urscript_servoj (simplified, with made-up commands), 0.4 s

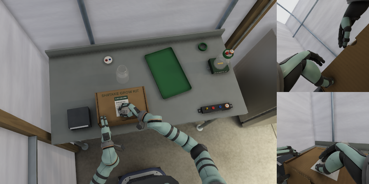R joints 41 18 -35 95 42 -41 70, 550 68 123, 9 82 -56, 96 7 27, 16, tips 13 24 104, 18 53 105, 4 53 105. L joints 11 23 -30 119 -36 -55 80, 517 163 109, 81 4 -58, -58 -3 -81, 50, tips 13 -8 104, 18 -70 106, 3 -70 105. Torso joints 252. Base. Camera 236 82 1283, 33 -11 -94, -22 -98 4
right: servoj([0.7110, 0.3203, -0.6138, 1.6510, 0.7377, -0.7191, 1.2172])
right: rq_move(203)
right: set_thumb([0.013, 0.024, 0.104])
right: set_index([0.018, 0.053, 0.105])
right: set_middle([0.004, 0.053, 0.105])
left: servoj([0.1940, 0.4065, -0.5204, 2.0739, -0.6274, -0.9591, 1.3971])
left: rq_move(96)
left: set_thumb([0.013, -0.008, 0.104])
left: set_index([0.018, -0.070, 0.106])
left: set_middle([0.003, -0.070, 0.105])
set_torso([0.252])
set_base([0.000, 0.000, 0.0000])

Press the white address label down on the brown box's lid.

right: servoj([0.7125, 0.2865, -0.6237, 1.6087, 0.7078, -0.6941, 1.2056])
right: rq_move(204)
right: set_thumb([0.012, 0.025, 0.104])
right: set_middle([0.004, 0.054, 0.105])
left: servoj([0.1956, 0.4069, -0.5196, 2.0702, -0.6271, -0.9571, 1.3983])
left: set_index([0.018, -0.071, 0.106])
set_base([0.000, 0.000, -0.0004])
